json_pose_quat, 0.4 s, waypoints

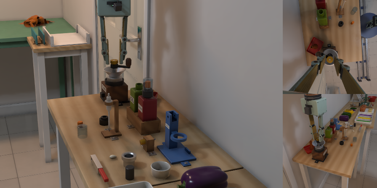R 804 357 174, 0 0 -100, -97 23 0, 39. Camera 334 -1184 629, 33 88 -35, 94 -35 1
{"arm": {"position": [0.804, 0.357, 0.174], "rotation": [0.000, 0.619, -0.785, 0.000], "gripper": 0.039}}

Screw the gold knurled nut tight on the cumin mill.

{"arm": {"rotation": [0.000, 0.843, -0.537, 0.000]}}
